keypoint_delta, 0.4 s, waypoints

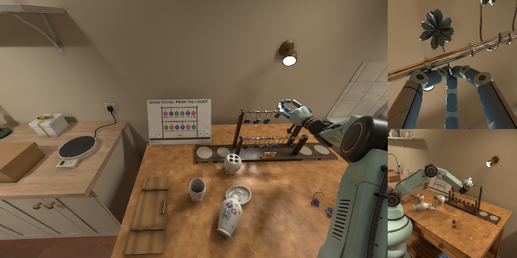R 469 360 678, -33 -7 94, -69 -66 -29, 0, tips 0 -8 147, 6 3 147, -8 4 147. Base. Camera 684, 0 61 79, 100 0 0

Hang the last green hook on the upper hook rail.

R501517470495498499502504502t500504498i496496498m502499499 B500500500
